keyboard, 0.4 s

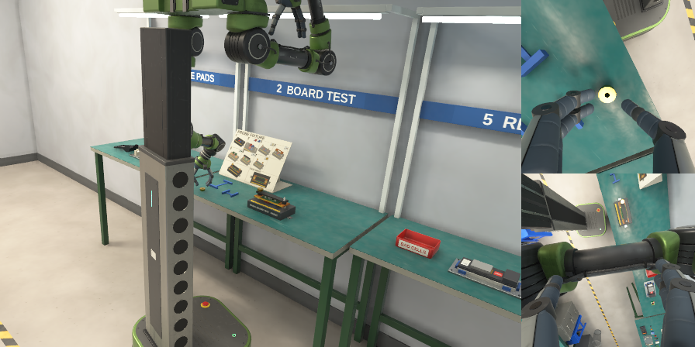R 94 -48 1479, 0 100 0, 79 0 62, 126, tips 0 -75 146, 12 74 147, -12 74 147. L -270 727 1934, 0 100 0, -97 0 -23, 37, tips 0 28 145, 12 -26 146, -12 -27 146. Base. Camera 1572, 2 32 95, 100 -6 0

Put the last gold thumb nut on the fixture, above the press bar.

L> f18 s1 x1
